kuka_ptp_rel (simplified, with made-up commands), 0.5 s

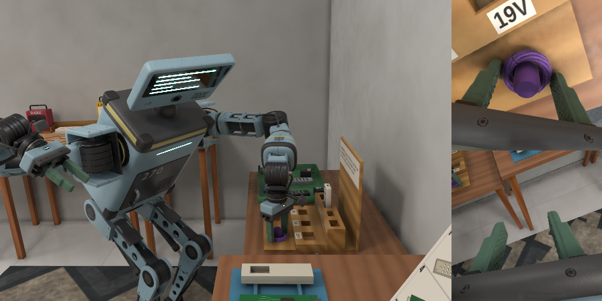R joints 130 131 -57 133 129 -63 -18, 336 -449 320, 73 32 -60, 40 -92 1, 50. L joints 133 13 -107 78 97 -76 -122, 595 50 25, -1 1 -100, -10 -100 -1, 61. Torso joints 191. Base. Camera 1185 -879 643, -62 73 -29, 77 63 -5

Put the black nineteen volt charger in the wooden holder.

R: PTP_REL {A1 0.01, A2 0.00, A3 0.07, A4 -0.03, A5 0.04, A6 -0.05, A7 0.01}
L: PTP_REL {A1 1.71, A2 0.10, A3 -0.56, A4 0.53, A5 1.54, A6 -0.16, A7 -0.02}
L: GRIP(64.4)
